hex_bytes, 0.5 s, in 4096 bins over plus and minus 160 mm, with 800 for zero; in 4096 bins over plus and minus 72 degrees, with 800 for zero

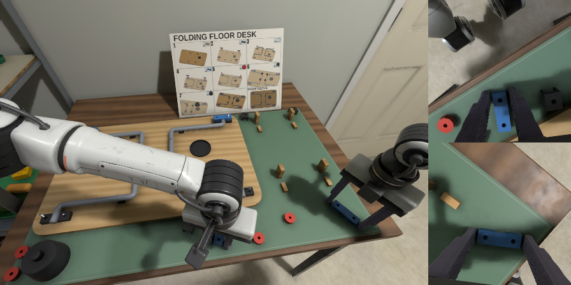R 346 515 223, 0 100 0, 60 0 -80, 78. L 10 515 150, 0 100 1, -96 0 27, 32. Base. Camera 539, 0 74 67, 100 0 0

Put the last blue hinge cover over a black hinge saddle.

7FF8048057FB7FF801886800800800800800800E4D800800800
